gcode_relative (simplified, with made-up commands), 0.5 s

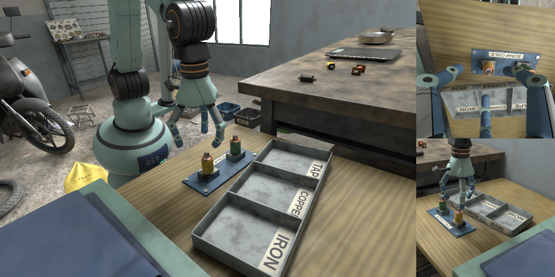R 417 -79 129, -1 0 -100, 44 90 -1, 78, tips 0 -53 147, 38 22 147, -38 22 147. Base. Camera 805 -426 407, -64 61 -48, 72 69 -8

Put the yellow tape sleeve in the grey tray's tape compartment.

G91 G1 X3.7 Y5.4 Z-58.4 A0.0 B0.0 C-4.1 S48.6
M100 (thumb) 0.0 12.4 -1.0
M100 (index) -11.3 -6.6 -2.9
M100 (middle) 11.3 -6.6 -2.9
